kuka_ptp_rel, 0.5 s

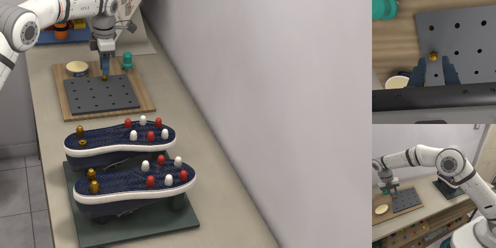R joints -45 43 63 0 74 45, 528 473 844, 1 0 -100, 1 -100 0, 28. Torso joints 294. Base. Camera 281 -868 1663, 30 74 -60, 95 -31 10

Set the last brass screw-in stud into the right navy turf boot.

PTP_REL {A1 -0.04, A2 0.76, A3 1.62, A4 -0.01, A5 -2.40, A6 0.06}
